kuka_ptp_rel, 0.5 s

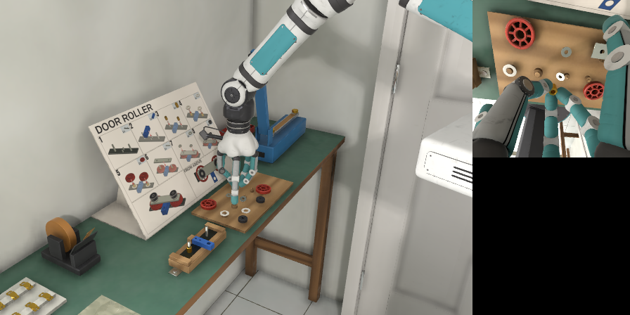R joints -22 57 84 0 39 142, 622 228 68, 0 0 -100, -49 -87 0, 7, tips 0 -11 147, 93 -30 143, 8 11 147, -6 9 147, -94 -30 143. Torso joints 769. Camera -153 959 665, 65 -61 -44, -68 -73 1

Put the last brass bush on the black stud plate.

PTP_REL {A1 -11.63, A2 0.56, A3 -2.25, A4 -0.17, A5 1.71, A6 11.13}
GRIP(0.0)
SET_index({index_x -2.5, index_y 0.2, index_z 1.1})
SET_middle({middle_x -0.8, middle_y -0.1, middle_z -0.9})
SET_ring({ring_x 0.9, ring_y -0.4, ring_z -0.6})
SET_little({little_x 2.4, little_y 0.3, little_z 1.1})
